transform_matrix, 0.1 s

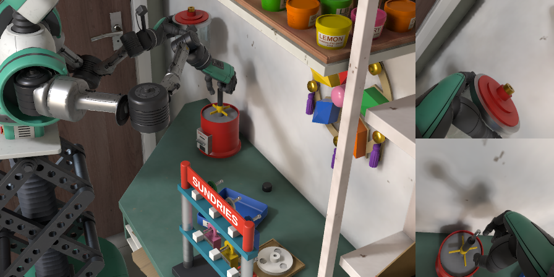R 567 -65 225, 6 21 -98, 97 -25 1, 24, tips 15 20 124, 15 74 125, 7 44 74, -10 40 66, -22 39 60. L 527 132 356, 99 -10 -11, -10 -100 0, 96, tips 14 14 122, 20 -111 120, 3 -110 124, -13 -110 121, -29 -104 102. Base. Camera 72 -1568 1147, 24 79 -57, 96 -29 0
right matrix: 0.246 0.967 0.061 0.567 0.945 -0.253 0.207 -0.065 0.215 0.006 -0.977 0.225; gripper: 0.024; thumb: 0.015 0.020 0.124; index: 0.015 0.074 0.125; middle: 0.007 0.044 0.074; ring: -0.010 0.040 0.066; little: -0.022 0.039 0.060
left matrix: 0.107 -0.099 0.989 0.527 -0.013 -0.995 -0.098 0.132 0.994 -0.003 -0.108 0.356; gripper: 0.096; thumb: 0.014 0.014 0.122; index: 0.020 -0.111 0.120; middle: 0.003 -0.110 0.124; ring: -0.013 -0.110 0.121; little: -0.029 -0.104 0.102
base: 0.000 0.000 0.000

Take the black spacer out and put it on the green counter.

right matrix: 0.246 0.967 0.060 0.570 0.945 -0.253 0.207 -0.046 0.216 0.005 -0.976 0.218; little: -0.021 0.039 0.060
left matrix: 0.107 -0.100 0.989 0.526 -0.014 -0.995 -0.099 0.132 0.994 -0.003 -0.108 0.357; gripper: 0.095; thumb: 0.014 -0.011 0.126; index: 0.020 -0.107 0.122; middle: 0.005 -0.094 0.126; ring: -0.011 -0.099 0.123; little: -0.028 -0.103 0.103
